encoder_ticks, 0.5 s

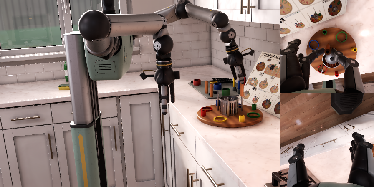R joints 157 74 -146 140 -85 17 59, 338 -359 192, 0 0 -100, 0 100 0, 126, tips 0 -75 145, 23 74 147, 0 74 147, -23 74 147. L joints 111 7 -116 73 -69 10 -116, 679 56 184, 29 5 -96, -2 -100 -6, 12, tips 0 17 144, 23 -77 145, 0 -13 146, -23 -77 145. Torso joints 824. Base. Camera 448 -1605 573, -16 95 -26, 99 15 -7
3831,2889,384,3645,1087,2237,2719,126,0,-75,145,23,74,147,0,74,147,-23,74,147,3308,2133,726,2877,1265,2162,731,12,0,17,144,23,-77,145,0,-13,146,-23,-77,145,824,0,0,2048

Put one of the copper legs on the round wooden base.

3831,2889,384,3645,1087,2237,2719,126,0,-75,145,23,74,147,0,74,147,-23,74,147,3277,2132,715,2876,1288,2137,736,0,0,10,141,23,-78,145,0,-3,142,-23,-77,146,824,0,0,2048
